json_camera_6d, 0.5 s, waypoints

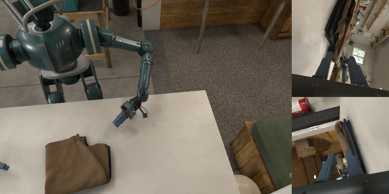R -648 319 993, 96 28 -5, -11 54 84, 24. L -154 138 1135, -66 70 -28, -11 -46 -88, 35. Base. Camera 1086, 0 -58 -82
{"right": {"position": [-0.648, 0.319, 0.993], "rotation": [-0.265, 0.794, -0.547, -0.115, 0.537, 0.836], "gripper": 0.024}, "left": {"position": [-0.154, 0.138, 1.135], "rotation": [0.746, 0.548, -0.380, -0.115, -0.456, -0.883], "gripper": 0.035}, "base": [0.000, 0.000, 0.000]}

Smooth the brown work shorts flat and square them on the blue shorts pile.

{"right": {"position": [-0.648, 0.320, 0.993], "rotation": [-0.266, 0.794, -0.546, -0.115, 0.537, 0.836], "gripper": 0.024}, "left": {"position": [-0.225, 0.102, 1.160], "rotation": [0.771, 0.526, -0.360, -0.118, -0.436, -0.892], "gripper": 0.040}, "base": [0.000, 0.000, 0.000]}
